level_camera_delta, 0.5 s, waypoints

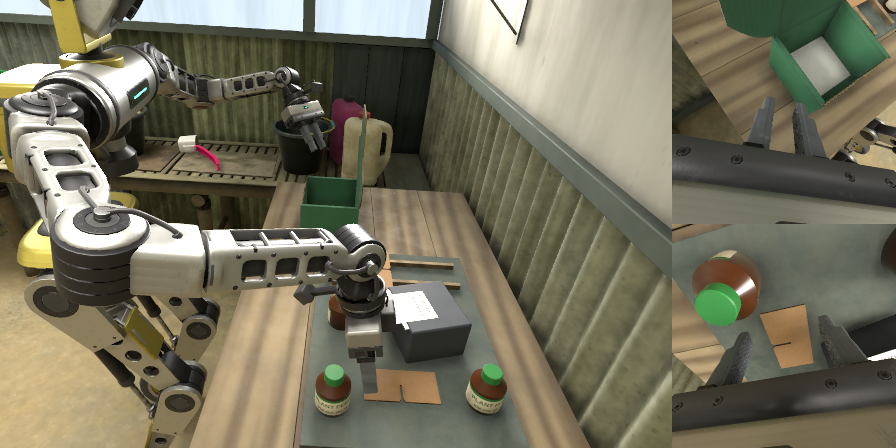R 79 520 447, 17 99 -1, 3 0 100, 75. L -30 430 1123, 46 74 -49, -73 0 -68, 22. Base. Camera 581, 3 52 85, 100 -5 0

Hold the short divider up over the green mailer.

R507539501500500500500 L500500500 B500500500
